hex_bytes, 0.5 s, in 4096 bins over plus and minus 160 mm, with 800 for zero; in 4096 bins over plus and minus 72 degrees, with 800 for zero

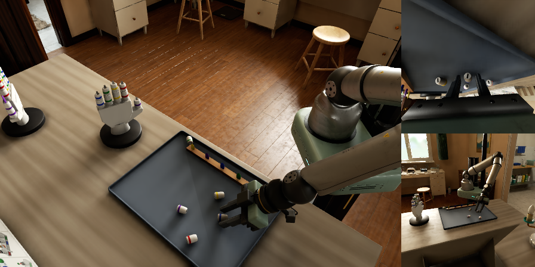R 70 721 406, -70 71 7, -10 0 -100, 34. Base. Camera 743, 0 71 70, 100 -1 0

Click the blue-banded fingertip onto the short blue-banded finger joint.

8067FE80A7F67FF7F7FF5800800800
